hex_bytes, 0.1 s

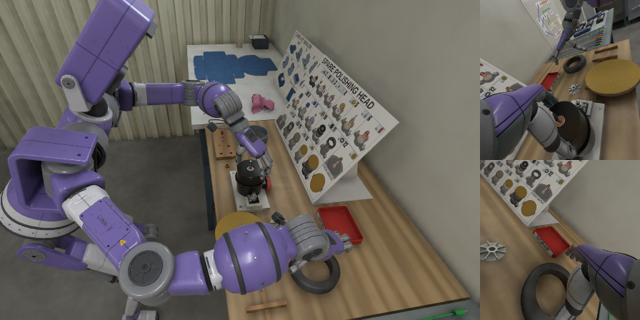R 217 648 376, -2 100 3, 87 0 50, 96, tips 15 -35 108, 21 128 108, 4 129 110, -12 129 106. L 51 602 664, 0 100 0, -82 0 57, 80, tips 15 0 125, 21 -96 125, 3 -95 125, -12 -91 122. Base. Camera 703, 2 65 76, 100 -3 0

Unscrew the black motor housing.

8008008008008008000008008008008008008008008008008008008007FD7F87FE7E98125535367F980F801800800800800800800800800800800800800
